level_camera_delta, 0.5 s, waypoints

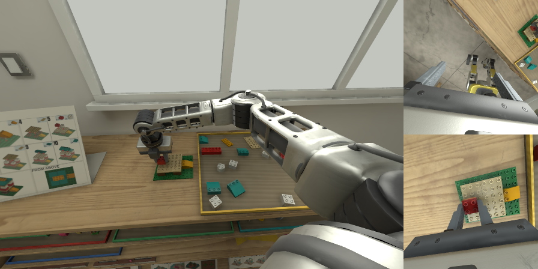R -166 400 396, -2 97 25, 100 0 7, 31. L -347 61 41, 0 100 0, 84 0 54, 110. Base. Head -33 35. Camera 459, 0 57 82, 100 0 0

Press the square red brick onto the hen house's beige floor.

R501503501500500500470 L500500501 B500500500 E502500
